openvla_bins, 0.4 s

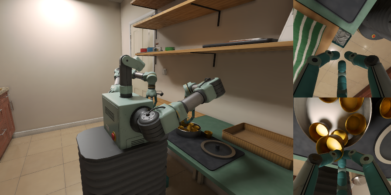R 287 171 1078, -1 97 23, 33 22 -92, 1, tips 0 -10 147, 6 4 146, -7 4 146. L 38 76 1231, 0 97 23, 2 23 -97, 12, tips 0 14 147, 12 -7 147, -12 -7 147. Base. Camera 546, 1 -97 -24

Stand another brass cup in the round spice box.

133 118 169 128 106 122 0 128 128 128 128 128 128 128 128 128 128 128 128 128 128 128 22 128 128 128 128 128 128 128 128 128 128 128 128
